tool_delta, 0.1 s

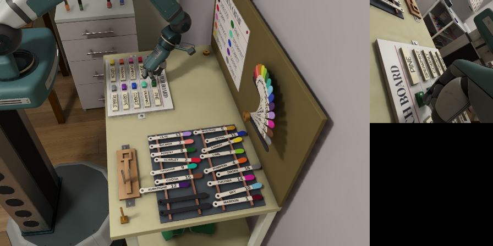R -106 799 931, -12 99 11, -75 -2 -66, 0, tips 21 44 80, 18 43 123, 6 44 75. Base. Camera 1633, 1 75 67, 100 -2 0

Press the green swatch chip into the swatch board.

R504497516500500499500t500500500i499506502m500500500 B500500500
